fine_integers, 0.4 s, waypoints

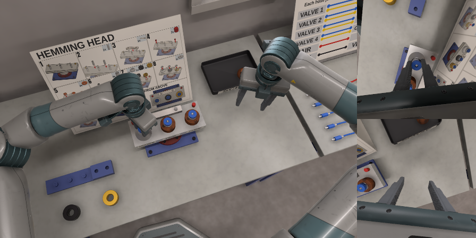R 538 -418 183, 0 0 -100, -43 -90 0, 70. L 550 -53 148, 0 0 -100, 86 51 0, 26. Base. Camera 233 -95 959, 37 -9 -93, -24 -97 0
53752,-41759,18327,-30615,6988,-16,6951,54993,-5288,14756,-15495,-27310,-4,2641,0,0,0

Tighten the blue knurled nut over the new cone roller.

53786,-41813,18268,-30624,7092,-115,6951,55097,-5271,14665,-17395,-26123,-6,2055,4,19,-3
